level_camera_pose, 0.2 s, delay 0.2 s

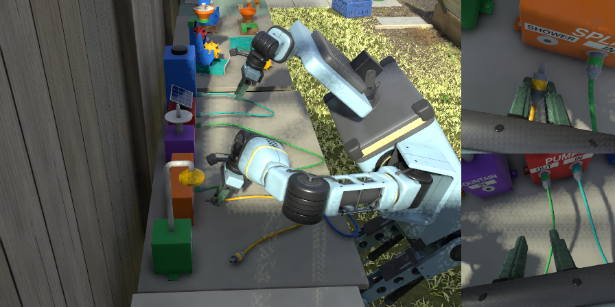R 26 812 1656, -43 90 -2, -4 1 100, 32. L -41 932 1205, -44 90 -3, -7 0 100, 19. Base. Camera 1802, 0 54 84, 100 0 0
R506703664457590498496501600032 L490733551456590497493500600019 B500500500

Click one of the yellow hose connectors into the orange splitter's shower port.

R507703664457590498496501600032 L489737553457590498495499600000
